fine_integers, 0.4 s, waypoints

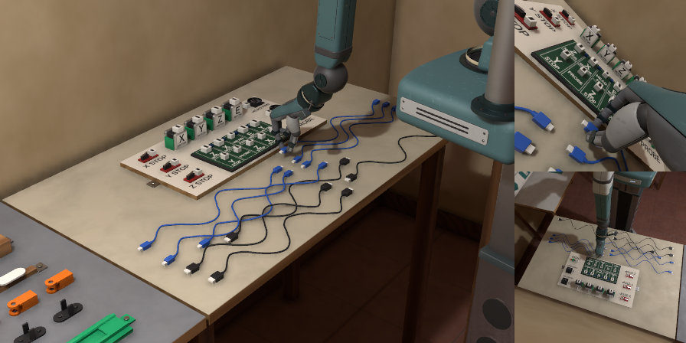R 544 81 31, 2 -3 -100, 98 17 1, 1, tips 15 34 124, 17 57 125, 6 43 73. Base. Camera -654 1175 867, 67 -56 -49, -64 -76 -1
54444,8122,3117,19996,23859,-165,84,1508,3424,12438,1652,5675,12537,614,4342,7268,0,0,0

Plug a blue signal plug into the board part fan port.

54411,8129,3529,20011,23838,-209,43,1596,4646,12012,1827,4582,12183,615,4345,6872,-2,0,0
